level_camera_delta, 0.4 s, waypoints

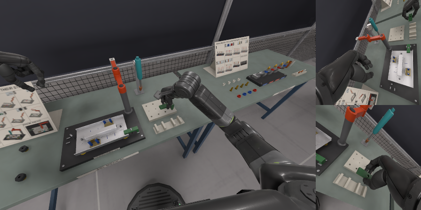R 45 435 405, 0 100 0, -40 0 92, 16, tips 15 30 124, 24 61 125, 6 61 125, -10 43 56, -22 42 51. L -424 246 319, 0 100 0, -44 0 -90, 12, tips 15 -33 125, 24 -60 126, 6 -61 125, -10 -40 66, -22 -39 60. Base. Head -9 47. Camera 616, 0 73 68, 100 0 0

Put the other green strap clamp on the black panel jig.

R494491499500500500485t503527490i498488496m499488494r500500500l500500500 L501500500500500500499t500500500r500500500l500500499 B500500500
